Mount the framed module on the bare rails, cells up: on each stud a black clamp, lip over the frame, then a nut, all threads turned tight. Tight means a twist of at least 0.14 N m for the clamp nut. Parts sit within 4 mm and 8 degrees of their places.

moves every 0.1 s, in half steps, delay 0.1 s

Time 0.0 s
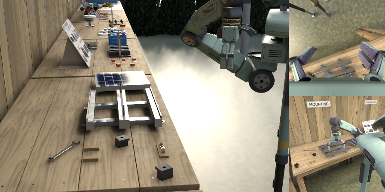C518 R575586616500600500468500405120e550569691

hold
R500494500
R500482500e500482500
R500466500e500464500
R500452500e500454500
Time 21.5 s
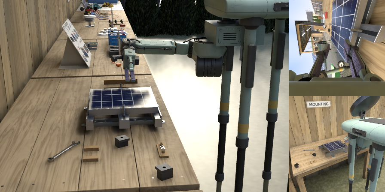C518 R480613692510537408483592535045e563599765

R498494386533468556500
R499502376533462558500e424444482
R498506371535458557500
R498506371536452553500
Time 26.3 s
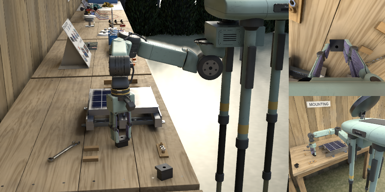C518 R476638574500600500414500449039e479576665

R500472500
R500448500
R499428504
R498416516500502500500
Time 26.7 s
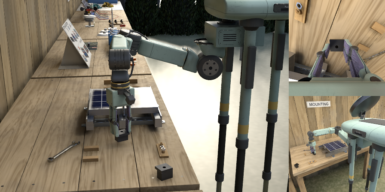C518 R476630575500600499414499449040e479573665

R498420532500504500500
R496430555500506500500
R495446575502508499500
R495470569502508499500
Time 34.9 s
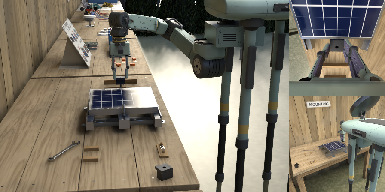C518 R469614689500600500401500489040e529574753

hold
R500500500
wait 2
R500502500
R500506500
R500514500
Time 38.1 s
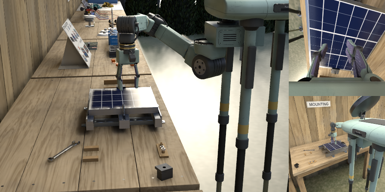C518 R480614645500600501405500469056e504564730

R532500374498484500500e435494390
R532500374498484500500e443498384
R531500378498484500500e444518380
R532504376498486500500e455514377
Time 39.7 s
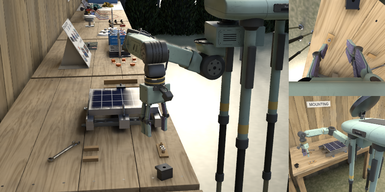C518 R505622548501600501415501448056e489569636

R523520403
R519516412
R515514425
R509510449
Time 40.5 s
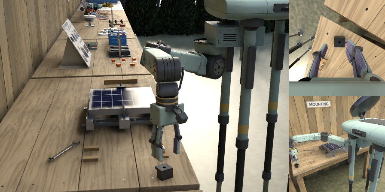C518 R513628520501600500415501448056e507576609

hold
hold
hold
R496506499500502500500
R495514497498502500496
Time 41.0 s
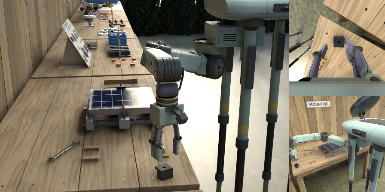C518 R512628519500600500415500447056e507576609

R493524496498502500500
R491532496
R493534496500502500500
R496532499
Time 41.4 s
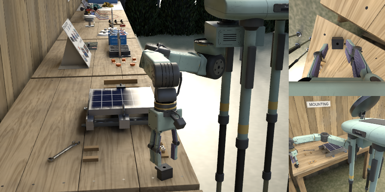C518 R511632519500600499414500448052e506579609

R498522500
R498512500
R500504500
hold
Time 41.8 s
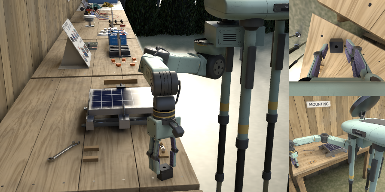C518 R510637518500600500414500449052e505581609

hold
R500500500500500500460
R500500500500500500460
R500500500500500500460
R500500500500500500460
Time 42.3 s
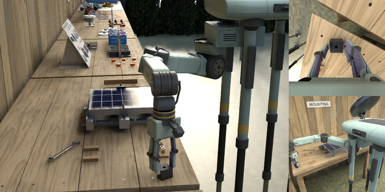C518 R510637518500600500414500449047e505581609

R500500500500500500460
hold
hold
hold
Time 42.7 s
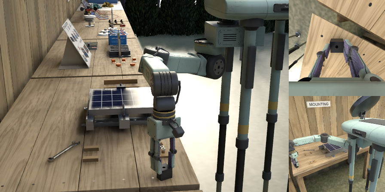C518 R510637518500600500414500449040e505581609

hold
hold
R500490500
R500478500
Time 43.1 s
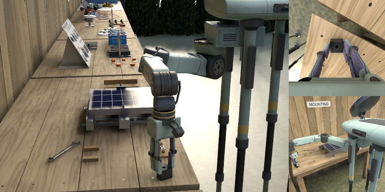C518 R510637518500600500414500449040e505581609

R500454500
R500434502
R498420510500502500500
R493418519
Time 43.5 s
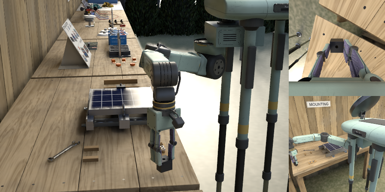C518 R510629519500600500414500449039e507577609

R486428538500504500500
R479442557502508500500
R472458577500510498500
R465472594500512498500
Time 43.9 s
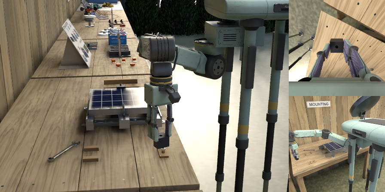C518 R508613526500600499412499452039e504569616

R459482611502514499500
R457490617502516499500
R456494623502516499500
R456496623502516499500
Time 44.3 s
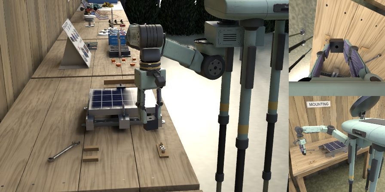C518 R500609549500600499408499461039e491563638

R455496627502516499500e459514620
R453494626502516499500e466522617
R452496624502516499500
R454494622502516499500
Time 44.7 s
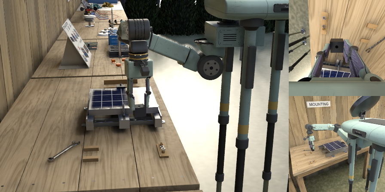C518 R490607575500600499404500472039e483564664

R456494623502516500500
R457496619500516500500
R463502602500514498500
R471506579502510499500
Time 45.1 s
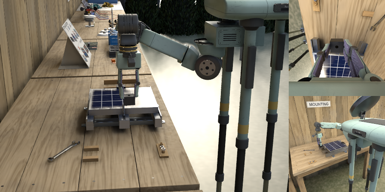C518 R481606601499600499401499484039e483565690

R480510553502506499500
R487510534502504500500
R494510517500502500500
R497508505
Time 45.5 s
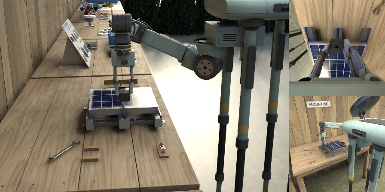C518 R477608614500600500401500489039e486567701

hold
R500500498
hold
hold
R500502500
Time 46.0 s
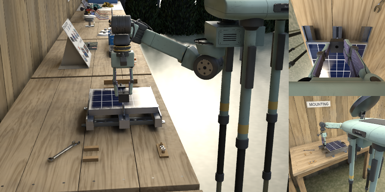C518 R476609614500600500401500489039e486568702

R500504500
R498508500500502500500
R498512500
R498516500
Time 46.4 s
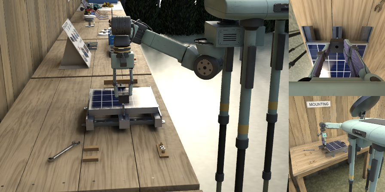C518 R476610614500600500400500490039e485568702

R500516500
R500512500
R500506500
R500502500
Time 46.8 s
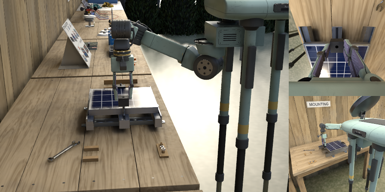C518 R476613614500600500400500490039e485569703

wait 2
R500502500
R500506500
R500514500
R500520500
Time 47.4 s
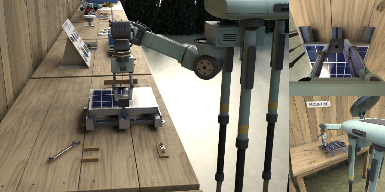C518 R476614614500600500400500490039e485570703

R500526500
R500528500
R500526500
R500522500
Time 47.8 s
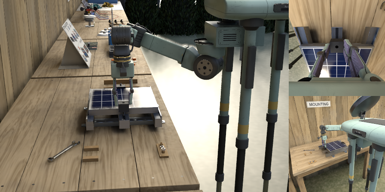C518 R476620614500600500400500490039e484572703

R500516500
R500508500500500500510
R500504500
hold
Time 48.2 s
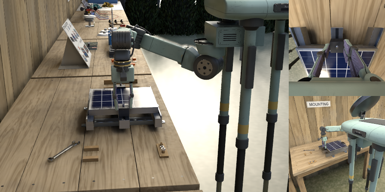C518 R476623614500600500400500490040e484574704

hold
hold
hold
R500492500
R500482500
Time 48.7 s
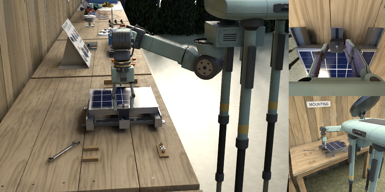C518 R476623614500600500400500490050e484574704

R503472497500492500500
R507466489500480500477
R512470478500458500500
R518476470500438500500
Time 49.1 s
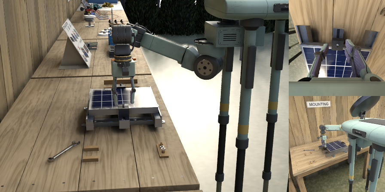C518 R477617613500600500402500480047e484572702

R522486462500418500500
R528494456500406500500e487504453
R529502452500402500500e492496452
R529502450500402500500
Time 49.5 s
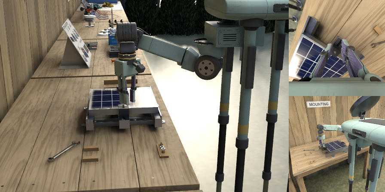C518 R482615604500600500432500426027e481573694

R529506450500410500500
R533510444500418500500
R536516439500434500500e498490444
R539520438500448500500e502482443
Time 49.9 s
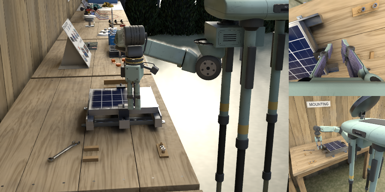C518 R489616593500600500490500401027e478576681

R542524432498460500500e501498432
R544532427498472500500e501512426
R545538423500486500500
R547540421
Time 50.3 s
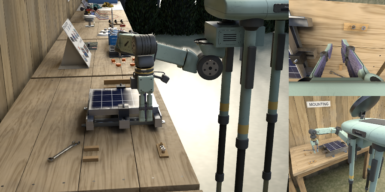C518 R497622578500600501516501401027e479575667

R543538429
R536532441
R526522457
R515512475
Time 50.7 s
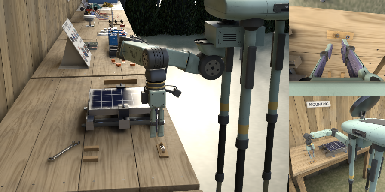C518 R506630563500600501517501401027e481577650

R507506489
hold
hold
hold
R500500500498492500497
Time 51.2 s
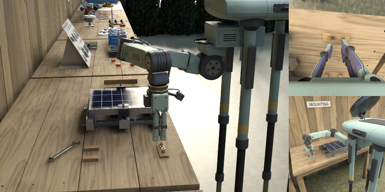C518 R508631561500600501517501401027e482578647

R501502502498480500500
R503506505500464500500
R503510505500448500500
R505514505500432500500
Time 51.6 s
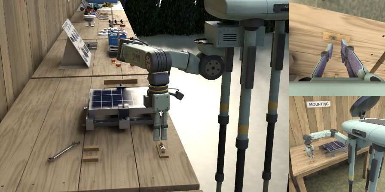C518 R508631561500600500531500405024e481579648

R506516508500418502500
R508514508500412502500
R508514508500412500500
R506516508500414500500
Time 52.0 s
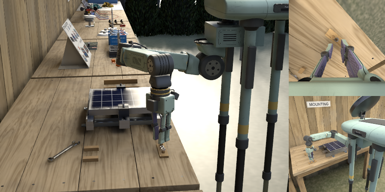C518 R509634563500600500577500436024e480583648

R506516508500418500500
R504518507500432500500
R503518505500450500500
R503518503500472500500
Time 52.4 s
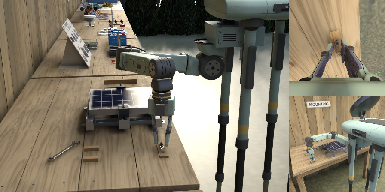C518 R510638564500600499599500490024e479588649

R502516500500490500500
R500510500500498500500
R500506500500500500477
hold
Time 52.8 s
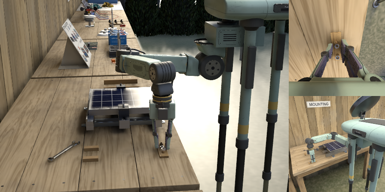C518 R511641565500600499600500503024e479590649

hold
hold
hold
hold
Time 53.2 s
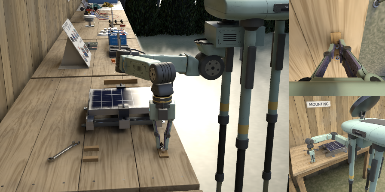C518 R511642565500600499600500503013e479590649

hold
hold
hold
hold
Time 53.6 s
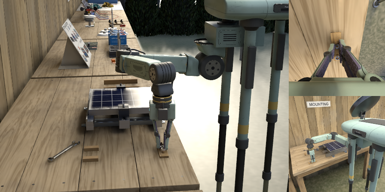C518 R511642565500600499600500502012e479590649

R500490500
R500478500
R500458500
R500440500
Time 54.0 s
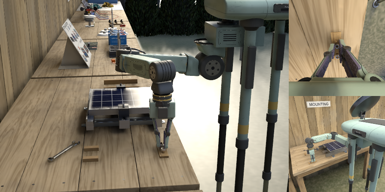C518 R511639565500600499600500502012e479589649

R497426505500504500500
R488422514500508500500
R478430529500516500500
R467444547500526500500
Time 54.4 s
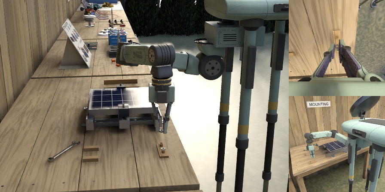C518 R510625566500600499600500500011e480581650

R452462566502538500500
R440474582502546499500
R430486594500554498500e500464614
R424492602500560498500e507464624
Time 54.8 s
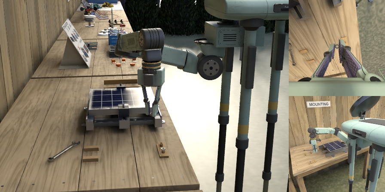C518 R500615580500600499597500474011e478577665

R424494604502560500500e511482616
R426496603502558500500e516494607
R436500589502552499500
R449504571502542499500
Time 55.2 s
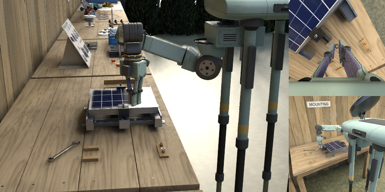C518 R484614602500600499576500435011e481572691

R462508550502530500500
R476510531501518502500
R488510515
R497508505500502500500
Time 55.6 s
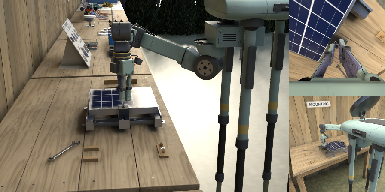C518 R476615614500600500558500419011e484572702

hold
hold
hold
R500500498
R500502498
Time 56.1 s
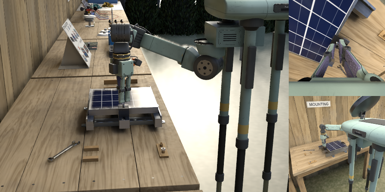C518 R475616614500600500558500418011e484573703

R502506499
R502510500500498500500
R502512500
R500512500
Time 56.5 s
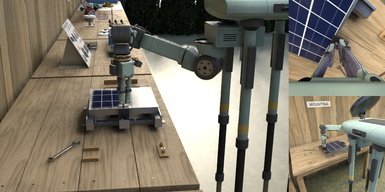C518 R476618614500600500558500419011e484574702

R500512500
R500512500
hold
R500504498
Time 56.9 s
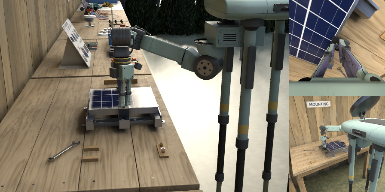C518 R476620614500600500558500419011e483575703

R500502498
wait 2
R500502498500548500500
R502502499500596500500
R502502500500614500500
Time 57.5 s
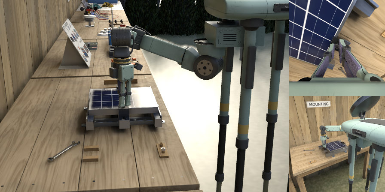C518 R476620614500600500547500412011e484574703

R502502500500618500500
R502502500500618500500e506484500
R502502500500618498500e502496500
R502502499500620498500e498502500
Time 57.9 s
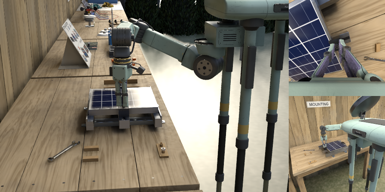C518 R476620614500600500464500407011e486567704

R502502499500618500500e496510499
R502502499500618500500e498506500
R502502499500616498500e498504500
R502502499500620498500e500498500
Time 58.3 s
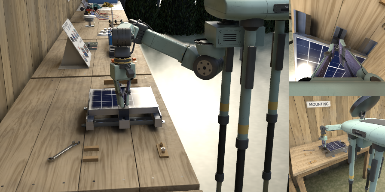C518 R476620614500600500406500467011e486568704

R502502499500618498500e498502500
R502502499500620498500e500500500
R502502499500618498500e498504500
R502502499500616498500e500500500
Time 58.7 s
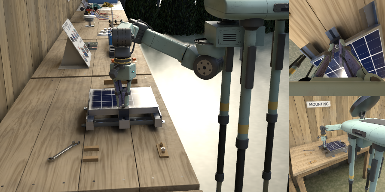C518 R476621614500600500415500552011e486567704

R502502499500618500500e498504500
R502502499500618500500e500500500
R503502497500620498500e498504500
R502502499499618498500e500500500
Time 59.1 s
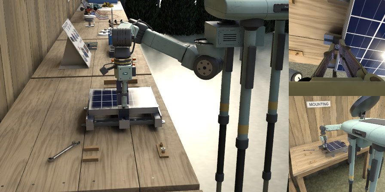C518 R476621614499600500485500599011e486567703

R502502499498618500500e496510501
R502502499500620500500e498502500
R502502499500612498500
R502502499500570500500
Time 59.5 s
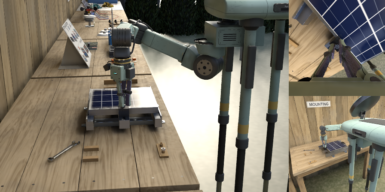C518 R476621614500600500566500575011e486568703

hold
hold
hold
R503502497499500498510
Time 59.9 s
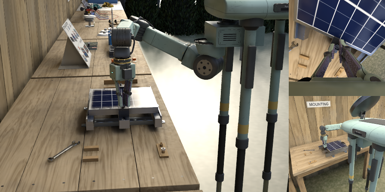C518 R476621614499600500586500551011e487565703

R503502497499500498508
hold
hold
R500500502500472500500
